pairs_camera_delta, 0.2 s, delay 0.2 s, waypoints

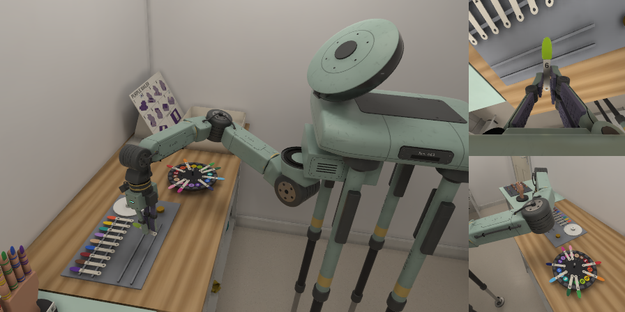R -273 224 1085, 3 90 44, 50 -40 77, 12. Base. Camera 853, 7 -86 -50

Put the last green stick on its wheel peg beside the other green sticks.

position x=+30 y=-63 z=+114 rotation rx=-0.4 ry=+17.6 rz=+10.9 grip=-2 | base forward=+0 left=+0 turn_left=+0.0
